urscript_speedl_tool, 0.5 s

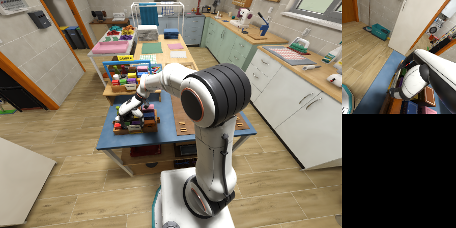R -233 584 404, 2 99 -16, -99 0 -11, 50, tips 22 17 176, 21 114 178, 9 62 94, -14 59 84, -30 58 76. Base. Camera 686, 0 76 65, 100 0 0

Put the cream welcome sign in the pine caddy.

speedl(in_tool([0.000, -0.001, 0.008, -0.01, -0.03, 0.02]), a=5)
rq_move(189)
set_thumb([0.000, 0.000, 0.000])
set_index([0.000, 0.000, 0.000])
set_middle([0.000, 0.000, 0.000])
set_ring([0.000, 0.000, 0.000])
set_little([0.000, 0.000, 0.000])
set_base([0.000, 0.000, 0.000])
